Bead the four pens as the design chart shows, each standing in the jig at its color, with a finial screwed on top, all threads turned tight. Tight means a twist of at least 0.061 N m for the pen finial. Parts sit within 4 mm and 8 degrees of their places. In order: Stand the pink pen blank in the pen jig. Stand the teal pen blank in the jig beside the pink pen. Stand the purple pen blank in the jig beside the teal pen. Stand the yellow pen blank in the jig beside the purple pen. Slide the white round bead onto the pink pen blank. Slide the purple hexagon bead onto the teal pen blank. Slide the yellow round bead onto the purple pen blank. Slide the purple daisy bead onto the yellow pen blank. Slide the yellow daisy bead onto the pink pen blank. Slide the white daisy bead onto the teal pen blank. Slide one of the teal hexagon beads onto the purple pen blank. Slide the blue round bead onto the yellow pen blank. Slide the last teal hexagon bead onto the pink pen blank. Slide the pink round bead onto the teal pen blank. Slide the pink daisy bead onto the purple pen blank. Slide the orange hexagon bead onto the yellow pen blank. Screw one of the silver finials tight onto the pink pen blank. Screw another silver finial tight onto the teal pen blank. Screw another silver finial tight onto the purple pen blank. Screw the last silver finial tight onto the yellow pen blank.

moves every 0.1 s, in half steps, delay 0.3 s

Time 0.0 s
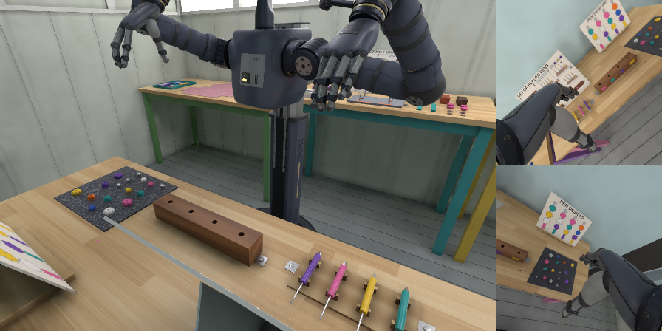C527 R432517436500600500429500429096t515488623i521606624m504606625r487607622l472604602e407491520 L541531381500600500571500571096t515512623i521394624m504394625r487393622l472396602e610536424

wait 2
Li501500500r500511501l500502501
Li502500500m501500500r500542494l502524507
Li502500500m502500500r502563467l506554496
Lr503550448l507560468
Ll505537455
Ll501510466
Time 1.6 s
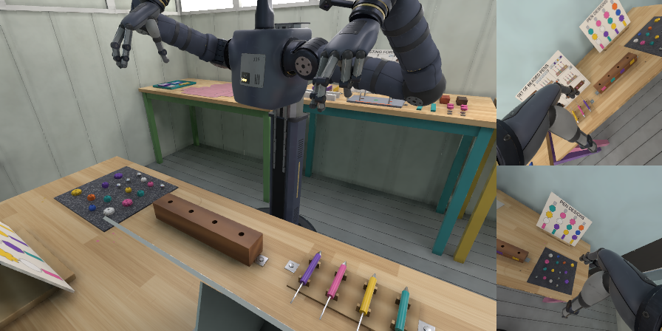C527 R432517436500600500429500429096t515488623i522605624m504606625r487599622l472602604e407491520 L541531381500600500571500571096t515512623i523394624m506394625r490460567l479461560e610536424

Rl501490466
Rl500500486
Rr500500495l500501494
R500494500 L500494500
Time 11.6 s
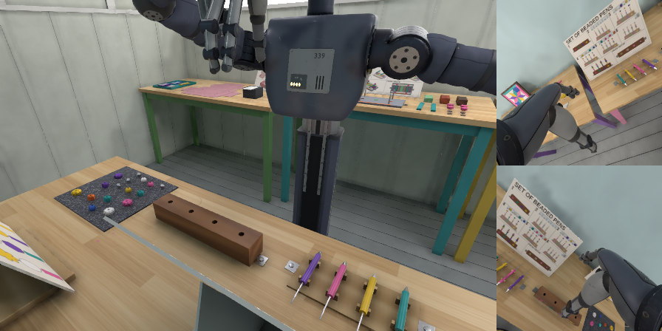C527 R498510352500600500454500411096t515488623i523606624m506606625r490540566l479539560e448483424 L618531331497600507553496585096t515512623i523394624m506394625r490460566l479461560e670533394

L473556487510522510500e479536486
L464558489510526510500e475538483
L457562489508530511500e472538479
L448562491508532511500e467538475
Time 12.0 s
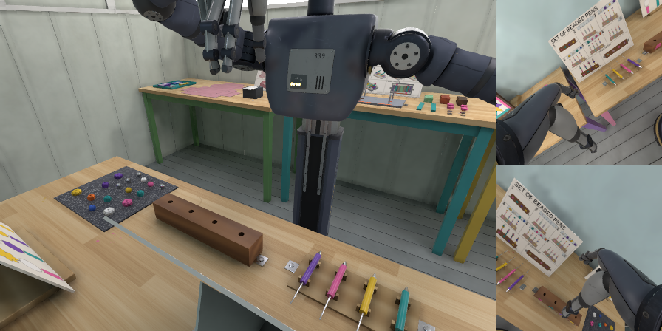C527 R498510352500600500454500411096t515488623i523606624m506606625r490540566l479539560e448483424 L614542328493598516565492576096t515512623i523394624m506394625r490460566l479461560e667540392

L437560492507534512500e461536471
L428558494505536514500e456534468
L422556496504538512500e454530465
L416550498503538510500e451522461
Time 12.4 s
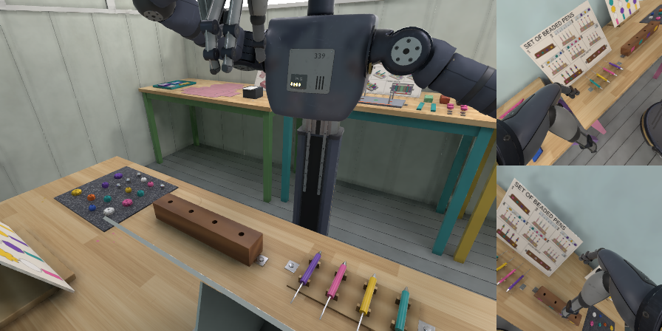C527 R498510352500600500454500411096t515488623i523606624m506606625r490540566l479539560e448483424 L605554327490597524579493561096t515512623i523394624m506394625r490460566l479461560e661548387

L410544500501540512500e447518459
L406540505498540511500e445512459
L408536506497540510500e446506461
L410530510496540508500e445500459
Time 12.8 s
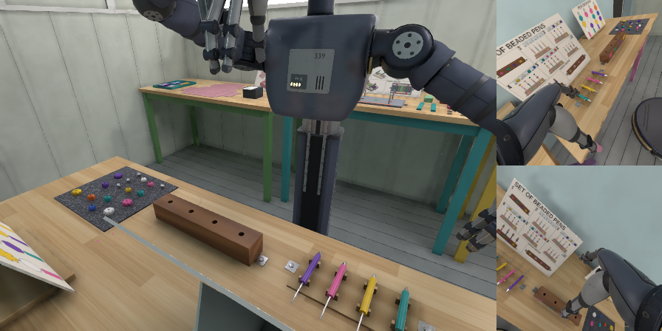C527 R498510352500600500454500411096t515488623i523606624m506606625r490540566l479539560e448483424 L585568326490594531595500531096t515512623i523394624m506394625r490460566l479461560e650554379

L413526510495538506500e445494459
L417522512494538505500e445490463
L424518512491536504500e447484465
L431514511490534503500e452480469
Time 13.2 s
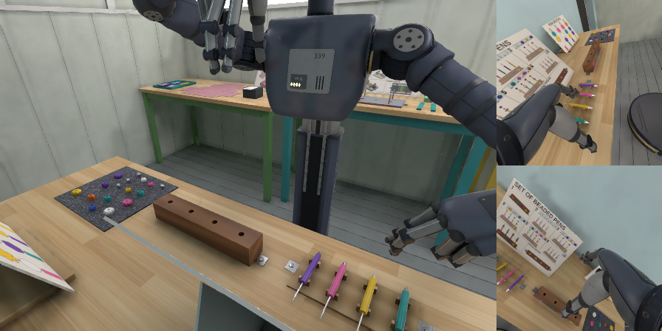C527 R498510352500600500454500411096t515488623i523606624m506606625r490540566l479539560e448483424 L565575327494594532600507499096t515512623i523394624m506394625r490460566l479461560e638556370

L440512513491530502500e455478469
L447510509492528499500e458478474
L455508506490526500500e461476477
L462506506492522499500e466476481
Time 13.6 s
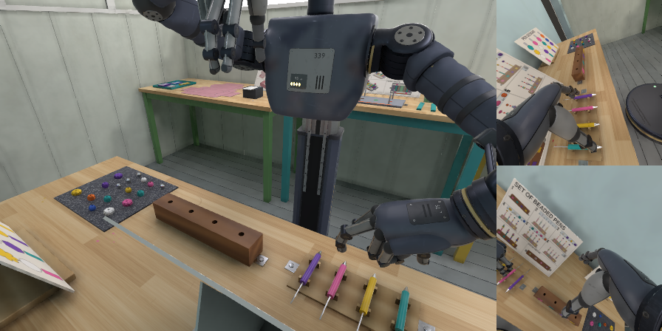C527 R498510352500600500454500411096t515488623i523606624m506606625r490540566l479539560e448483424 L550579329500596528596508474096t515512623i523394624m506394625r490460566l479461560e625552361

L471504504492520499500e471478484
L475502503492516499500e475480486
L480502500493512498500e480482490
L486502501496510498500e484488492
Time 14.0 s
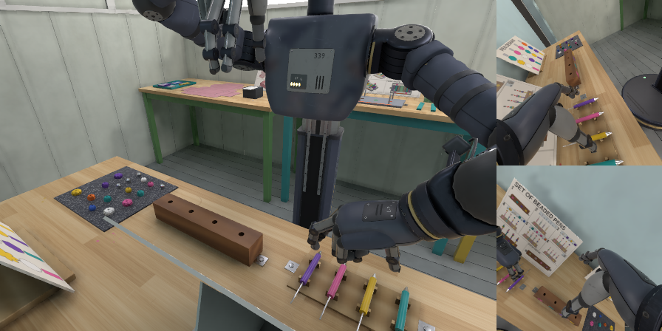C527 R498510352500600500454500411096t515488623i523606624m506606625r490540566l479539560e448483424 L540581330506598521589504455096t515512623i523394624m506394625r490460566l479461560e616547356

L491500502497508500500e488492494
L496500501e496494498
Le500498500
hold
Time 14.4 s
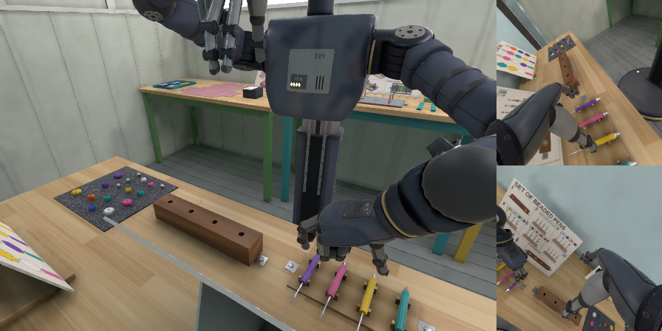C527 R498510352500600500454500411096t515488623i523606624m506606625r490540566l479539560e448483424 L535582330509598515584500445096t515512623i523394624m506394625r490460566l479461560e612543353

hold
R498500501t500501500i500498501m500499500 Lt500499500i500502501m500501500
R489508506498500497500t500509501i500488501m500491500 Lt500491501i500512501m500509500
R477516512498502494500t500512501i500486501m500488500 L500502500t500488501i500514501m500512500
R460528520496504491500t500514501i501489500m500488500 L498504501t500486501i501511500m500512500
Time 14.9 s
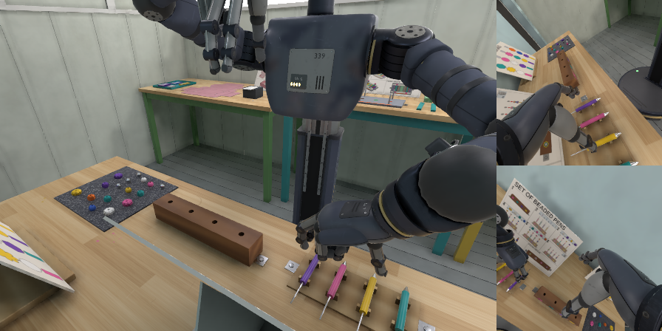C527 R498510352500600500454500411096t515488623i523605624m506606625r490540566l479539560e448483424 L535582330509598515583500444096t515512623i523394624m506394625r490460566l479461560e611542353

R447538527492504486500t500511500i501490500m500488500 L497506500t500489500i501510500m500512500
R435546533491506484500t500511500i500489500m500488500 L497508500t500489500i500511500m500512500
R427552536491506482500t500513500i500489500m500488500 L498508501t500487500i500511500m500512500
R426554538490506480500t500512500i500489500m500488500 L501508502t500488500i500511500m500512500
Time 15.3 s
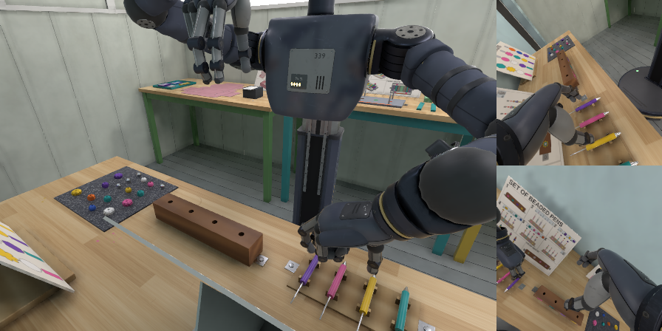C527 R491515355506600497453500412075t515502625i524590626m506593625r490540566l479539560e442487427 L535583330509598515583500444075t515498625i524409626m506407625r490460566l479461560e611543353

R426554538490506480500t500511500i500489500m500488500 L502508499t500489500i500512500m500512500
R426556538491506482500t500508500i500494500m500495500 L500510500499500498500t500491500i500506500m500511500
R425556536491506482500t500502500i500496500m500495500 L500510500t500496500i500505500m500505500
R426554538491506482500t500503500 L500510500t500497500m500503500
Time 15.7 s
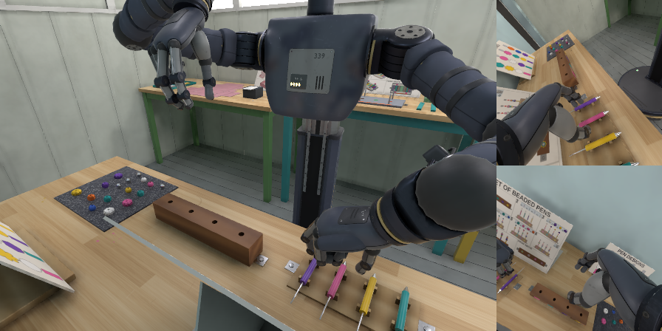C527 R476526362520597489449501414045t515517624i524576626m506577625r490540566l479539560e426499443 L535585330509598515583500444045t515483624i524424626m506423625r490460566l479461560e611543353

R426554538490506480500t500504499i500496499m500496499r500500499l500500499 L500512500
R427556536490506480500t500502500i500500499m500499500r500501500 L500512500t501491498i499506498m500506498r500499498l500500498
R427556536491506482500i500501500 L502512499t500498499i500502499m500501499r500499500l501500500
R426556538491508482500 L502512499t499500500i500499500m500499500r500500501
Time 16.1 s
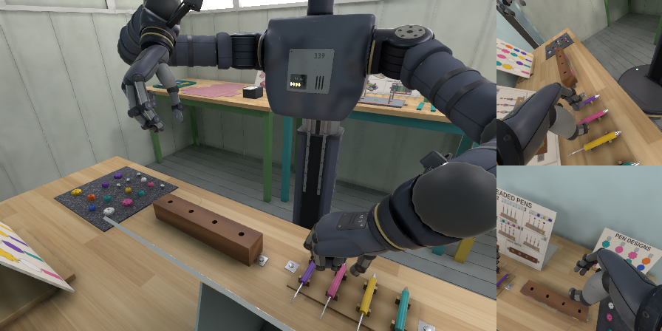C527 R460538370533593481445502417033t515522624i524570626m506571625r490540566l479539560e416512464 L535587330510598514583500444031t515477625i524431626m506431625r490460566l479461560e610544354

R425556536488508481500l501500501 L500510500t499503501l500500501
R427556536488506481500 L500508500
R427558536490506480500 L500508500
R429562535491506482500r500499500 L500508500
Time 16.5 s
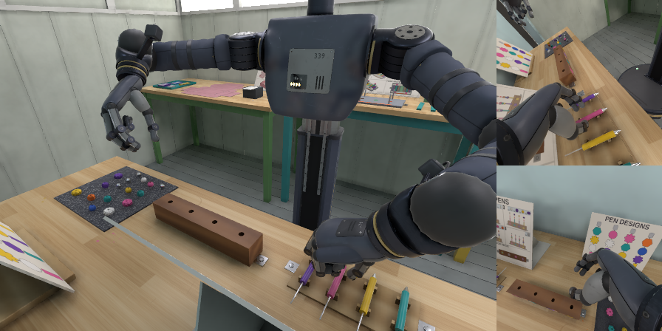C527 R444551378545585472441505419032t515523624i524570625m506570625r490541566l478539559e415519486 L535590330510598514583499444027t515474624i524433625m506432625r490460566l479461560e610545354

R437566532491506482500 L500506500
R450568527491506482500 L499506498
R463568520492506486500 L499506498
R478562511494504492500 L500504500
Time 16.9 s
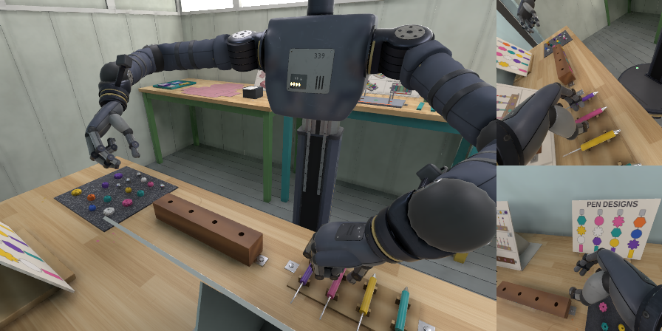C527 R430562384554576465439507421032t515523624i524570625m506570625r490541566l479539560e417521501 L535591330510598514583499444028t515475624i524432625m506432625r490460566l479461560e610546354

R492552503496502495500 L503504500
R500538500
R500526500 L500502500
R500514500
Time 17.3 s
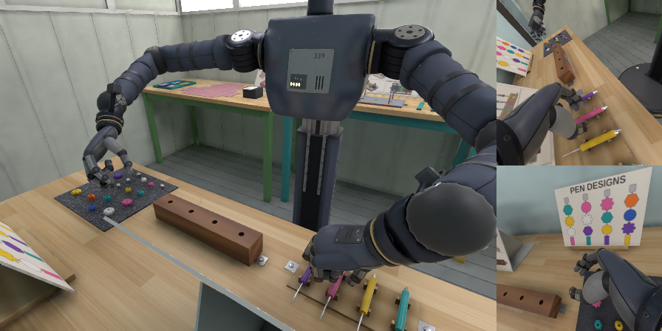C527 R421576388561568459437510423032t515523624i524570625m506570625r490540566l479539560e418523505 L535592330510598514583499444028t515475624i524432625m506432625r490460566l479461560e609546354

hold
hold
hold
hold
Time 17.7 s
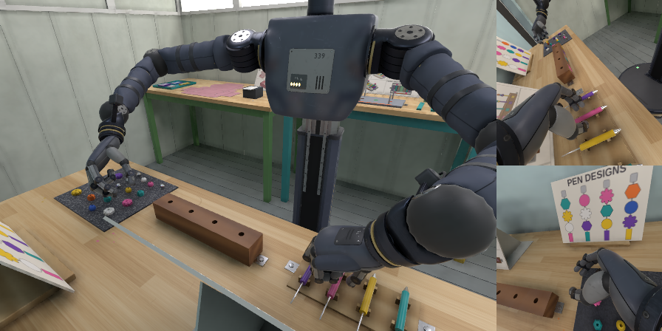C527 R421583388561567458437510423032t515523624i524570625m506570625r490540566l479539560e418525503 L535593330510598514583499444028t515475624i524432625m506432625r490460566l479461560e609547354

L503514500t500495500i500504500m500503500
L504524502500500503500t500494500m500504500
L504522502i500505500m500504500
L503514500500500500500t500496500i500505500m500504500
Lt500496500i500505500m500504500
